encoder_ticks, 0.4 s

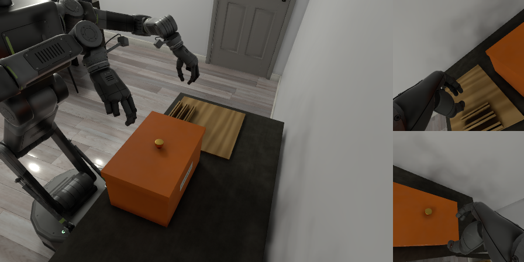R joints 99 24 -84 106 -118 102 -85, 479 -59 349, 2 0 -100, 95 -31 2, 60, tips 15 9 125, 23 84 126, 7 84 126, -10 40 66, -21 39 60. L joints 52 62 -40 111 54 -82 42, 490 337 272, 0 0 -100, -100 -10 0, 18, tips 13 -30 124, 22 -63 125, 4 -64 125, -9 -40 59, -21 -38 54. Torso joints 376. Base. Camera 887 -503 826, -27 69 -67, 90 43 9
3170,2323,1090,3259,702,3205,1083,60,15,9,125,23,84,126,7,84,126,-10,40,66,-21,39,60,2645,2759,1587,3312,2661,1113,2530,18,13,-30,124,22,-63,125,4,-64,125,-9,-40,59,-21,-38,54,376,0,0,2048

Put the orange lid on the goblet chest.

done
